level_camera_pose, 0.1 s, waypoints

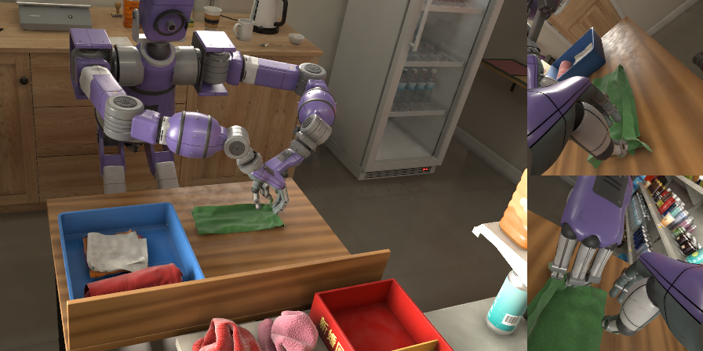R 145 853 1245, 4 100 -6, 99 -3 10, 30, tips 15 24 125, 21 70 125, 4 69 126, -13 71 122. L 161 865 1342, 0 100 -9, 87 4 49, 29, tips 15 -25 124, 21 -69 126, 4 -69 125, -12 -70 121. Base. Camera 927, 8 52 85, 99 -16 0
R536713561504600494599497510030t500500500i500500500m500500500r500500500 L540716586500600491587504549029t500500500i500500500m500500500r500500500 B500500500

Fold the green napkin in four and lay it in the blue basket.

R542718562504600492597498525030m500499500 L540719585500600492592503540029 B500499500
